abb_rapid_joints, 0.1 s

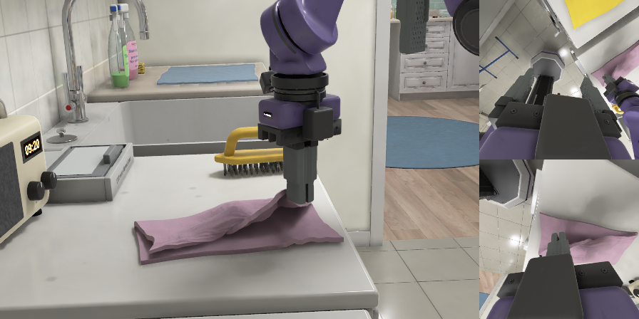R joints 162 16 -11 124 -9 -43 -66, 406 -341 67, 0 0 -100, 98 -21 0, 3. L joints 127 -7 75 59 92 116 -157, 480 -96 272, 0 0 -100, 0 -100 0, 94. Torso joints 705. Camera 950 117 315, -66 -69 -27, -71 70 -4
T_ROB_R: MoveAbsJ [162.3,16.0,-10.8,123.8,-8.6,-43.0,-66.3], vmax, fine, tool0;
T_ROB_R: g_MoveTo 2.7;
T_ROB_L: MoveAbsJ [127.0,-6.5,74.7,58.5,92.4,115.8,-157.1], vmax, fine, tool0;
T_ROB_L: g_MoveTo 94.0;
Set_torso [705.3];

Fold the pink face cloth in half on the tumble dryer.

T_ROB_R: MoveAbsJ [163.0,15.7,-6.6,128.1,-12.2,-40.7,-70.2], vmax, fine, tool0;
T_ROB_R: g_MoveTo 0.0;
T_ROB_L: MoveAbsJ [126.9,-6.7,74.6,58.2,92.4,115.9,-157.2], vmax, fine, tool0;
